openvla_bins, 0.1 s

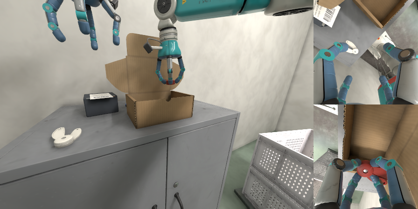R 51 -90 390, 9 95 31, 12 -32 94, 29, tips 0 -21 123, 21 0 123, 0 21 123, -21 0 123. L -144 -145 227, 4 97 24, 92 -13 36, 89, tips 0 51 123, 51 0 123, 0 -51 123, -51 0 123. Base. Head -17 15. Camera 1054, 0 -96 -26

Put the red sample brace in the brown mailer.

128 130 128 128 128 128 27 128 128 128 128 128 128 128 128 128 128 128 128 128 128 128 128 128 128 181 128 128 128 128 128 128 128 128 128 128 128 128 128 128 128 128 128
